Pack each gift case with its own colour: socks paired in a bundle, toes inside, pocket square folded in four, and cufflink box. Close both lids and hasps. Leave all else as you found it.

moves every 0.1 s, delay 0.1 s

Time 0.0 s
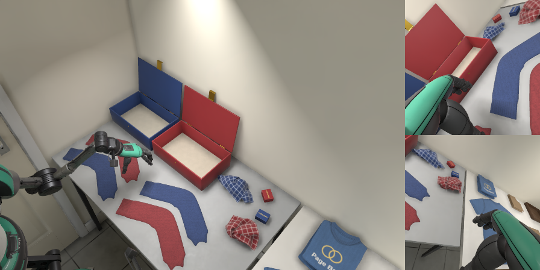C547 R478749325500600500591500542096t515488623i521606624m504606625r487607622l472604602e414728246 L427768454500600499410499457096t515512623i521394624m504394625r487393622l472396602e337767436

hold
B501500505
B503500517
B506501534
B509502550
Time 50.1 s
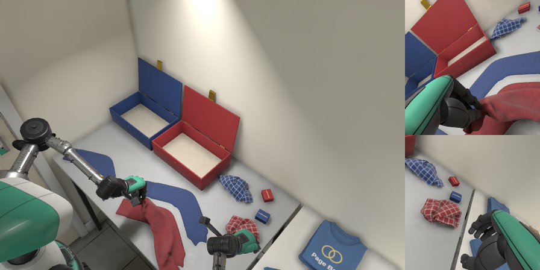C547 R529763363500600500579500561040t515519624i521574625m504574625r487574622l472577609e493720264 L435770419500600500446501416000t515463625i522448626m501450626r488453622l472451609e350702441

L488513506e488503501
L489513506
L489512506
L489513505
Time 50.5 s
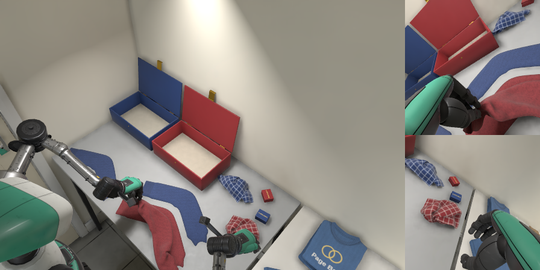C547 R529763363500600500579500561040t515519624i521574625m504574625r487574622l472577609e493719264 L430776421501600501446501416000t515463625i522448626m501450626r488453622l472451609e345704441

L489512504
L490512504
L491512504
L492512504
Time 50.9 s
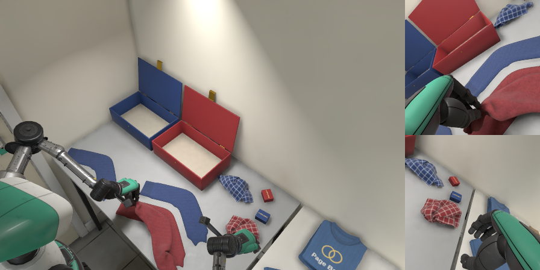C547 R529763363500600500579500561040t515519624i521574625m504574625r487574622l472577609e493720264 L426781423500600500446501416000t515463625i522448626m501450626r488453622l472451609e340707441

L491511503
L491511502
L492510501
L493510501
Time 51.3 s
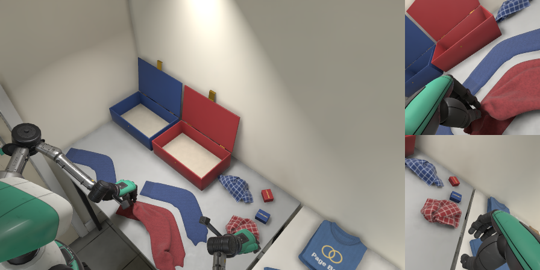C547 R529763363500600500579500561040t515519624i521574625m504574625r487574622l472577609e493720264 L423786424500600501446501416000t515463625i522448626m501450626r488453622l472451609e337709441

L493510501e495502500
L493510501e496501500
L494508501
L495507501
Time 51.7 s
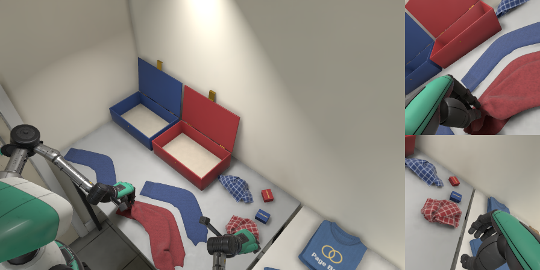C547 R529763363500600500579500561040t515519624i521574625m504574625r487574622l472577609e493720264 L420790425500600501446501416000t515463625i522448626m501450626r488453622l472451609e335711441

L495506501
L495506500
L496505500
L498503500
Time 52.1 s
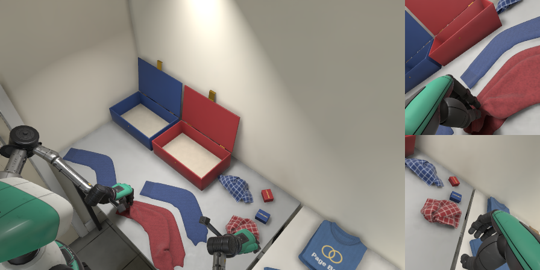C547 R529763363500600500579500561040t515519624i521574625m504574625r487574622l472577609e493720264 L418793425500600501446501416000t515462625i522448626m501450626r488453622l472451609e334712441

hold
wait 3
L500500500
L501499499
L502496499
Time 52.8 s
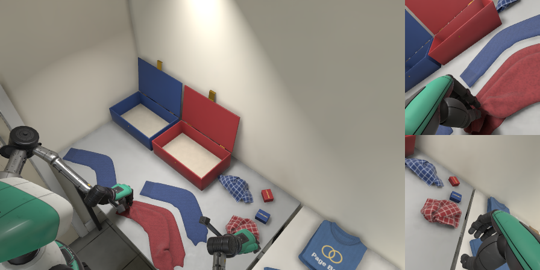C547 R529763363500600500579500561040t515519624i521574625m504574625r487574622l472577609e493720264 L417794425500600501446501416000t515462625i522448626m501450626r488453622l472451609e333712441

L504494498
L505492498
L505491498
L506490498
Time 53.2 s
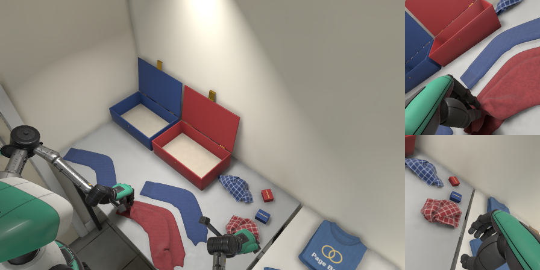C547 R529763363500600500579500561040t515519624i521574625m504574625r487574622l472577609e493720264 L419791424500600501446501416000t515462625i522448626m501450626r488453622l472451609e335712441

L507490497
L507490497
L507489496
L508488496
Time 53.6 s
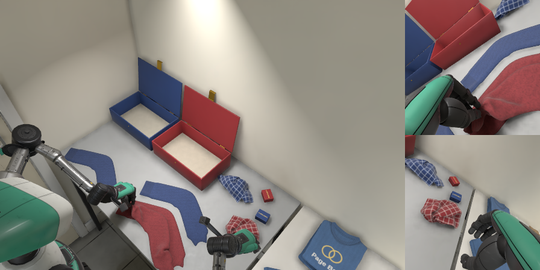C547 R529763363500600500579500561040t515519624i521574625m504574625r487574622l472577609e493720264 L422787423500600501446501416000t515462625i522448626m501450626r488453622l472451609e337710441

L509487496499501500500e508491500
L509486496
L509486496
L509487494
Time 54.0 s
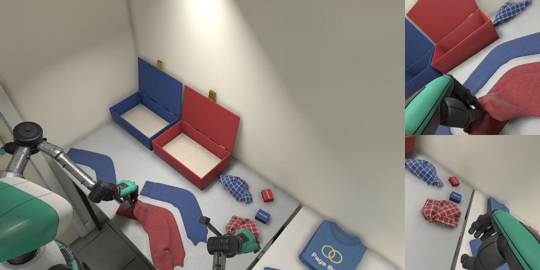C547 R529763363500600500579500561040t515519624i521574625m504574625r487574622l472577609e493719264 L425782422500600500446500416000t515462625i522448626m501450626r488453622l472451609e340707441

L511485494
L511484494
L511484494
L511484494
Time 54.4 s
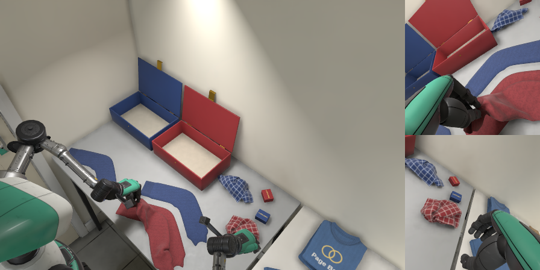C547 R529763363500600500579500561040t515519624i521574625m504574625r487574622l472577609e493719264 L429776419500600500446500416000t515462625i522448626m501450626r488453622l472451609e344705441

L512484493
L512484493500501500500e514490498
L512484492
L512483492
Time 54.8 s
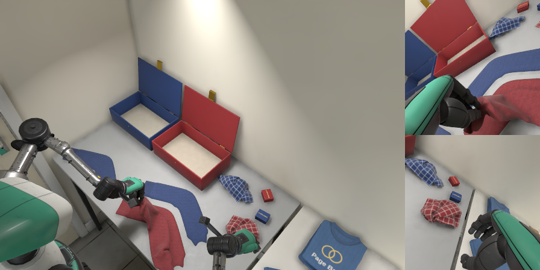C547 R529763363500600500579500561040t515519624i521574625m504574625r487574622l472577609e493719264 L434770417500600500445500416000t515462625i522448626m501450626r488453622l472451609e349702441

L512483492
L513483492
L513483491
L513483490500501500500
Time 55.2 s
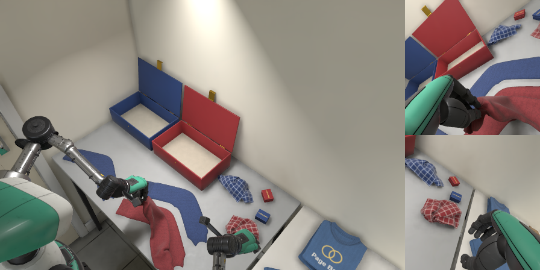C547 R529763363500600500579500561040t515519624i521574625m504574625r487574622l472577609e493720264 L439763413500600500445500416000t515462625i522448626m501450626r488453622l472451609e354699440

L513483490
L514484490
L514484489e516488494
L514484489500501500500e516488493
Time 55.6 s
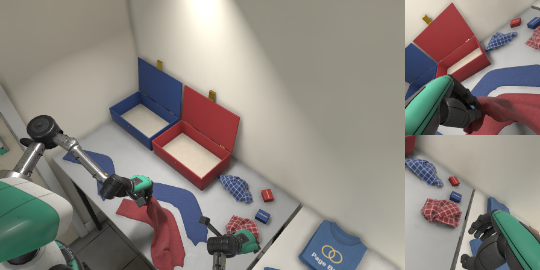C547 R529763363500600500579500561040t515519624i521574625m504574625r487574622l472577609e493720264 L445756409500600500444500417000t515462625i522448626m501450626r488453622l472451609e361696438

L514483489
L514483489
L514484488500501500500
L514484488
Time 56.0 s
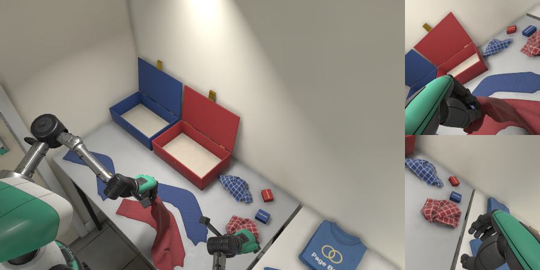C547 R529763363500600500579500561040t515519624i521574625m504574625r487574622l472577609e493720264 L451750405500600500444500417000t515462625i522448626m501450626r488453622l472451609e367692436

L514484489
L514484489
L514484489500501500500
L514484489
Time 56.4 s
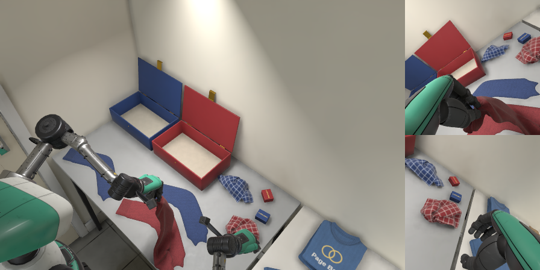C547 R529763363500600500579500561040t515519624i521574625m504574625r487574622l472577609e493720264 L456744400500600500443500418000t515462625i522448626m501450626r488453622l472451609e373690432

L513483490
L513484491500501500500
L513484491
L513485491500502500500e510492491
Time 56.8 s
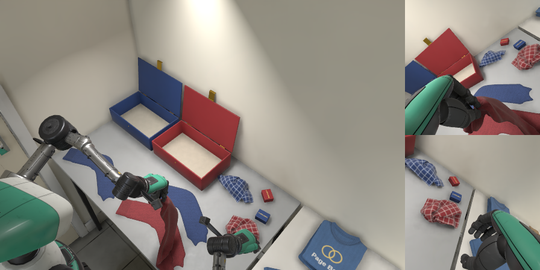C547 R529763363500600500579500561040t515519624i521574625m504574625r487574622l472577609e493720264 L462737396500600500442500419000t515462625i522448626m501450626r488453622l472451609e379687429

L512484491e509490490
L512484491500501499500
L512486491500501499500
L512485492500502500500
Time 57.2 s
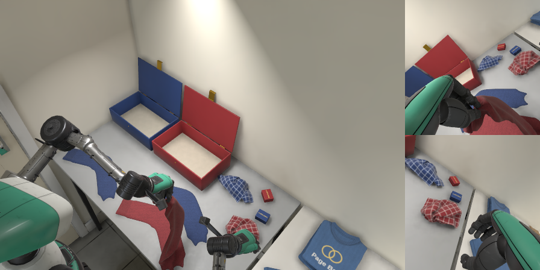C547 R529763363500600500579500561040t515519624i521574625m504574625r487574622l472577609e493720264 L467731392500600500440500420000t515462625i522448626m501450626r488453622l472451609e383684425

L511485493
L511485493
L510487493500501499500
L510487493
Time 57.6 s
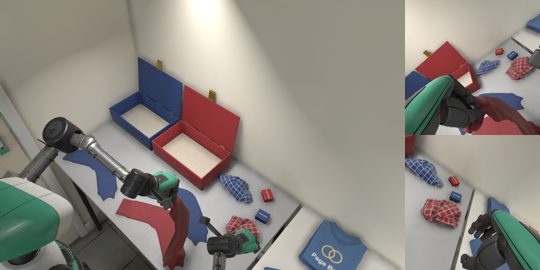C547 R529763363500600500579500561040t515519624i521574625m504574625r487574622l472577609e493720264 L472725390500600500439500421000t515462625i522448626m501450626r488453622l472451609e387682421

L509487494500501500500
L509487494
L508488495
L507489495
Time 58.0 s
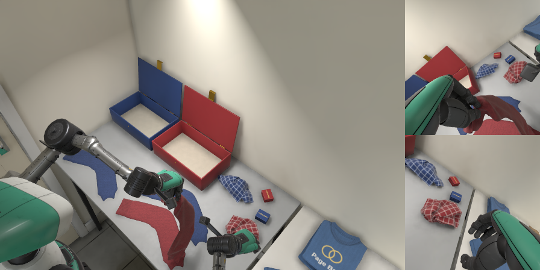C547 R529763363500600500579500561040t515519624i521574625m504574625r487574622l472577609e493720264 L476720387500600500438500421000t515462625i522448626m501450626r488453622l472451609e390680417

L506490496
L506490496
L506490497
L505490497
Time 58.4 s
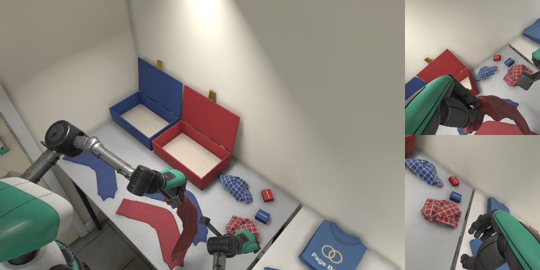C547 R529763363500600500579500561040t515519624i521574625m504574625r487574622l472577609e493720264 L478716386500600500438500421000t515462625i522448626m501450626r488453622l472451609e392679414

L504492497
L503493498
L502495499
L501497499
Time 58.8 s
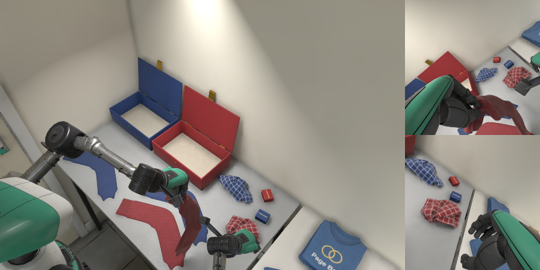C547 R529763363500600500579500561040t515519624i521574625m504574625r487574622l472577609e493720264 L480713385500600500438500422000t515462625i522448626m501450626r488453622l472451609e393678412

hold
L500499500
hold
hold
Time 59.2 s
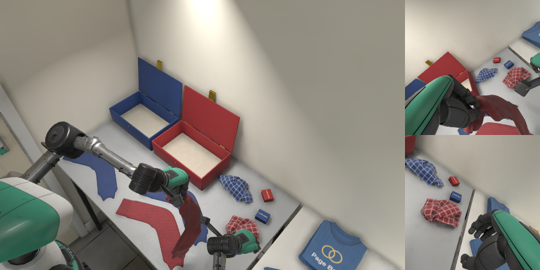C547 R529763363500600500579500561040t515519624i521574625m504574625r487574622l472577609e493720264 L480712384500600500438500422000t515462625i522448626m501450626r488453622l472451609e394678411

hold
hold
hold
L499502500
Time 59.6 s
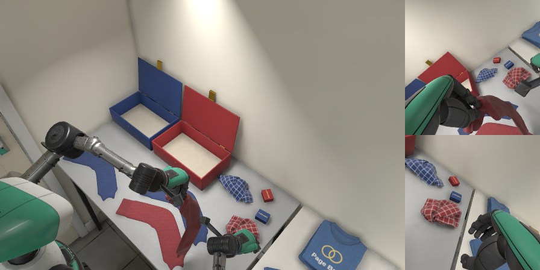C547 R529763363500600500579500561040t515519624i521574625m504574625r487574622l472577609e493720264 L480712385500600500438500422000t515462625i522448626m501450626r488453622l472451609e394678411

L499505500500501500500
L499507501e498499502
L499507501
L498507501
